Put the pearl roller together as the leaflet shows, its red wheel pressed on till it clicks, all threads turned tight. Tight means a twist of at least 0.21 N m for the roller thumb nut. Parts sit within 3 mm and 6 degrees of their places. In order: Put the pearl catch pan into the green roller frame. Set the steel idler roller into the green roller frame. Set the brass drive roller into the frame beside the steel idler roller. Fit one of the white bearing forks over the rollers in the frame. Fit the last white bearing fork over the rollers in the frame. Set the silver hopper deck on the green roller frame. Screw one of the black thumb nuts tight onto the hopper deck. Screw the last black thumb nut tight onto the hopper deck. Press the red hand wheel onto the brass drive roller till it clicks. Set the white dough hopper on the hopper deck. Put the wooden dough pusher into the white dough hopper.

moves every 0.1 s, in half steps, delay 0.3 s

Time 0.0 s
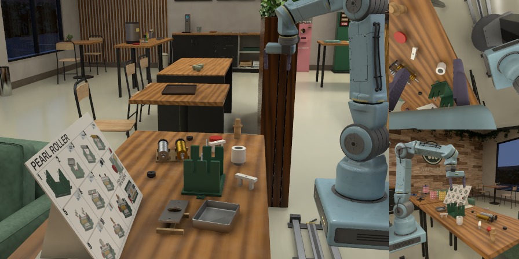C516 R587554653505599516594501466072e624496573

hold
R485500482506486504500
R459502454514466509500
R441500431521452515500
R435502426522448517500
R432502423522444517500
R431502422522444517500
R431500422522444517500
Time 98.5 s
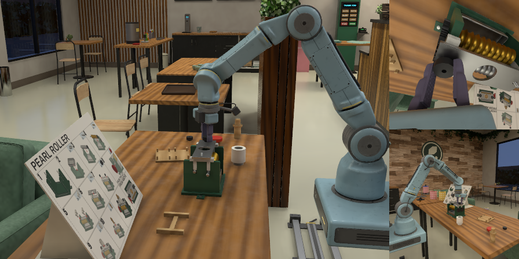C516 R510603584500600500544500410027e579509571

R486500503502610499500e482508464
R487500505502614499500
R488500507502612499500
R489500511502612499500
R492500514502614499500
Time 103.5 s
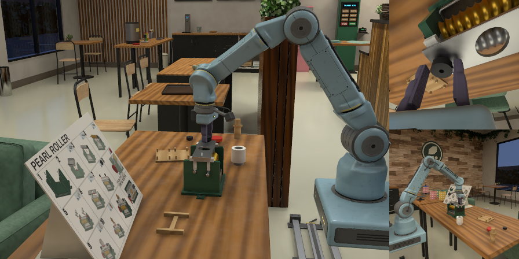C516 R507603584500600500474500403039e576510565

R503498501500476500500
hold
hold
R501500502500502500461
hold
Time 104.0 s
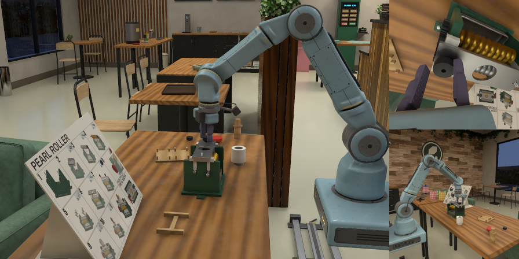C516 R510603584500600500544500410039e579509570

hold
hold
hold
hold
R499500498500504500500
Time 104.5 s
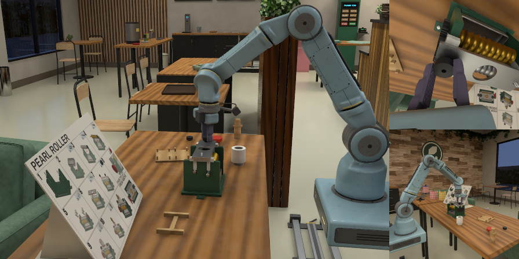C516 R510603584500600500543500410027e579509570

R495500498500540500500
R489500498500584500500
R485502501500608500500e483508466
R486502503500614500500
R485502506500616500500
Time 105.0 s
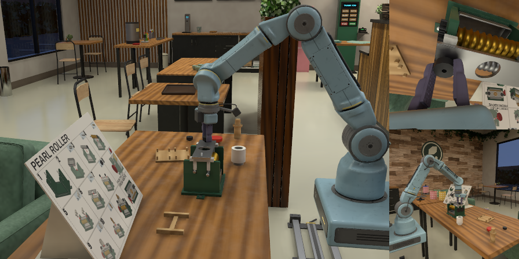C516 R509603584500600500523500403027e579509570

R487502509502618499500
R490502512502616499500
R491502516502618499500
R494502517502616499500
R498502518502614499500
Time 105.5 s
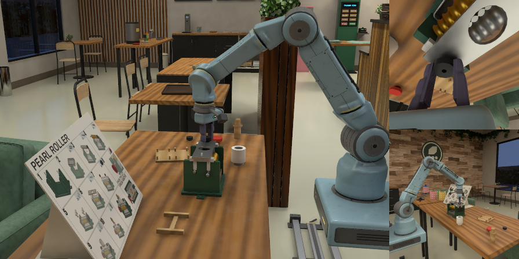C516 R506603585500600500434500425027e574512561

R500502517501604497500
R501502515501586497500
R502502510502554499500
R500502506502522499500
hold
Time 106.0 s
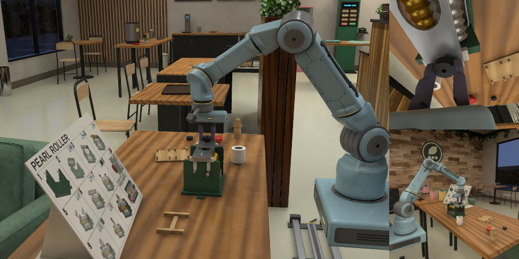C516 R505603588501600500404501527027e570515554

hold
R501502508502528499500
R504502509502552499500
R505502509502560499500
R505502509502560499500
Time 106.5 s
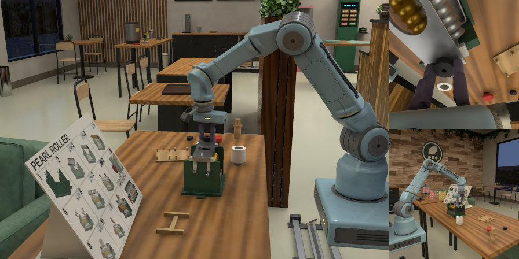C516 R506603589501600500409501541027e569516552

R504502505502540499500
Re493508488
hold
hold
R501502502500502500510
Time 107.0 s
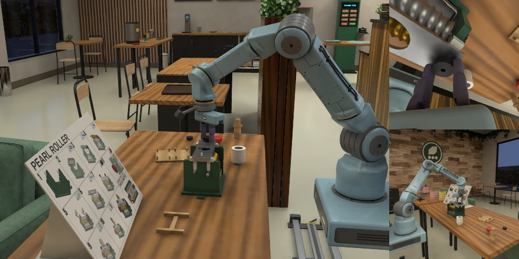C516 R507603590501600500435500576029e568517548

hold
hold
hold
hold
hold
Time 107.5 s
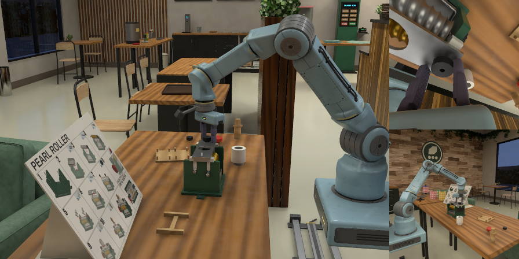C516 R507603591501600500436500577039e567518547

R498488501
R495472504
R496456506
R497450503
R500466500
R500488500
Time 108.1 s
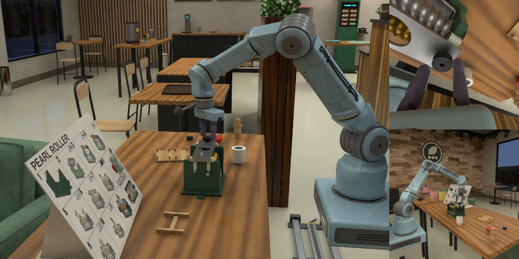C516 R506599591501600500436500577039e568517548

hold
hold
B500499500
B500491500
B500476500
B500462500
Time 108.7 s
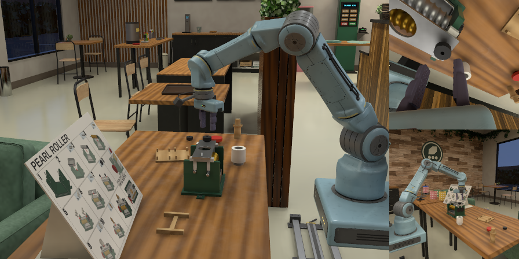C516 R506593591501600500436500577039e571515548

B500455500
B500458500
B500469500
B500485500
hold
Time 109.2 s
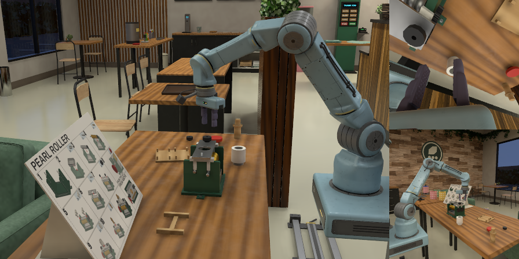C516 R508593605501600500436500577039e573515562

hold
hold
hold
hold
R494510528500466500513
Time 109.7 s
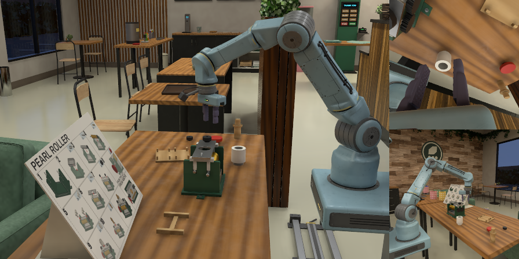C516 R509593613501600500436500577039e574515571

R489518556500432500500
R487522572498418501500
R487520567498418501500
R485522568500418500500
R487522567500418500500
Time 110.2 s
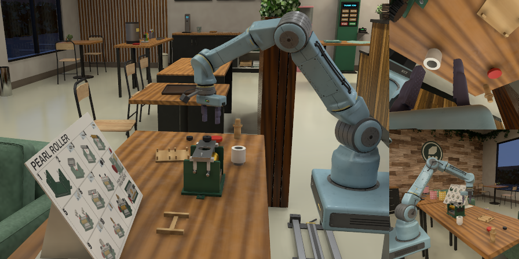C516 R508595619501600501419500559051e572516576

R487522565500418500500
R487522567498418501500
R487522565498420501500
R487522567501418502500
R485522568501416502500
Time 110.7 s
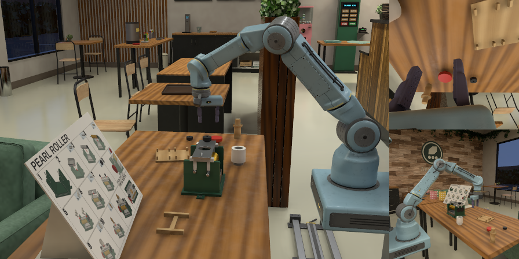C516 R505602638501600501401501485052e567520594

R487522567500418500500
R487522567500418500500
R487522567500418500500
R487522565500420500500
R485524568500418500500
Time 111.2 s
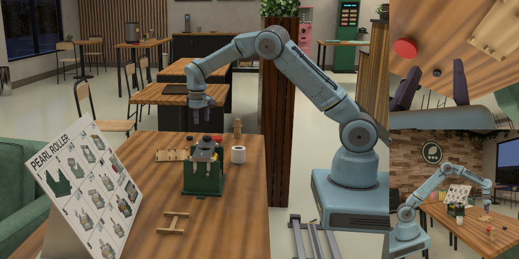C516 R502607655500600500433500425052e564527612

R488524569500418500500
R487522567500420500500
R485522568498418501500
R487520561498426501500
R494512539501452502500
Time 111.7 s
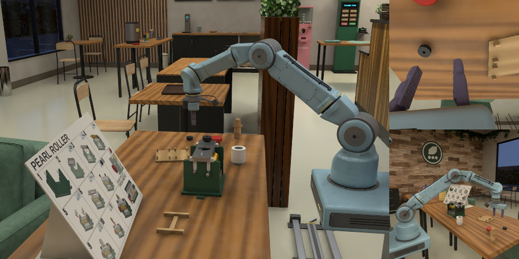C516 R498613673501600500504500400052e562539629

R498504511
hold
R498500501500500500500
hold
hold
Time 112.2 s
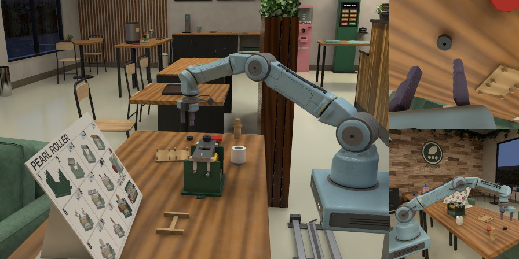C516 R496618687500600500559500420052e561550640

hold
hold
R504524499500512500500
R506546498500522500500
R504556499500520500500
R502552499500512500500
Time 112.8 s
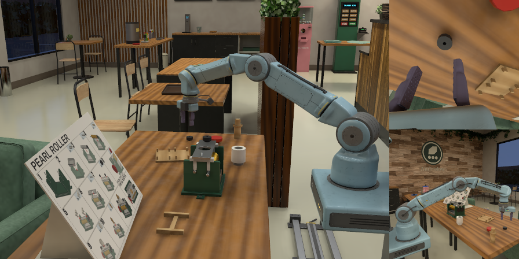C516 R496618687500600500559500419052e561551640

R501542502
R499532503500502500500
R499522503
R499518503
R499510503
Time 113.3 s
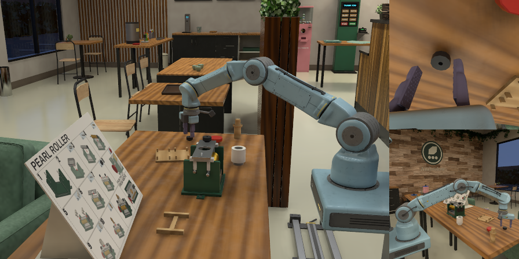C516 R496631687500600500548500412052e559554641

R499504503
hold
hold
hold
R501500502500500500460
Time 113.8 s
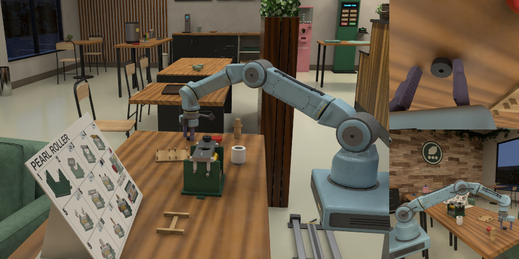C516 R496635688500600500548500412052e558557642

R499500503500500500460
R499500503500500500460
R498500501500500500462
hold
R500500500
hold
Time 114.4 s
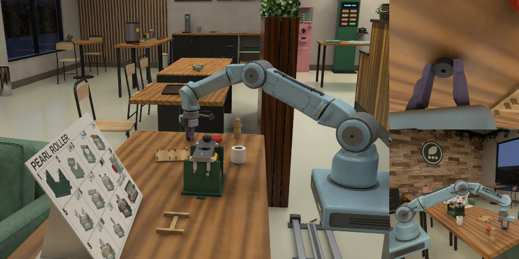C516 R496635688500600500548500412029e558557642

hold
R500468496500496500500
R501434485500490500500
R502410456500472500500
R506408431500456500500
R507408418500450500500
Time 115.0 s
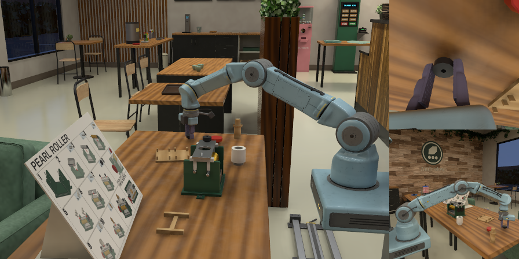C516 R496630688500600500550500413029e559556641

R507408414499446498500
R507412412499444498500
R506418410500444500500
R509434400498444501500
R508450388499444498500
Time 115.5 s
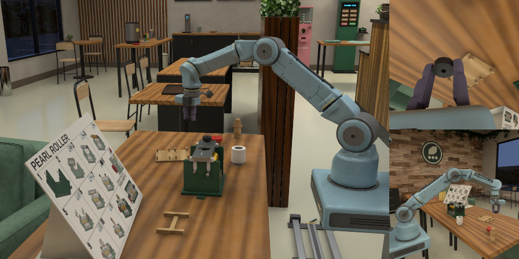C516 R497606668500600500581500442029e566535631

R509470383500444500500
R509486379500444500500
R509494379499448498500
R508498377500448500500
R509500374498446501500
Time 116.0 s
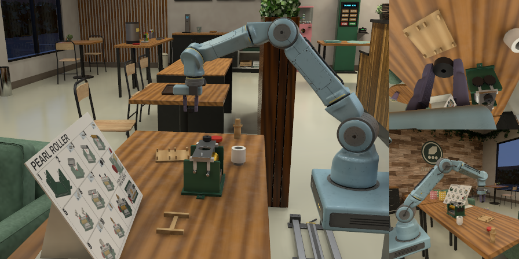C516 R499592639500600500600501492029e575520617

R511500378498448501500
R509502379500448500500
R508504377500446500500
R509508374500446500500
R510514381500448500500
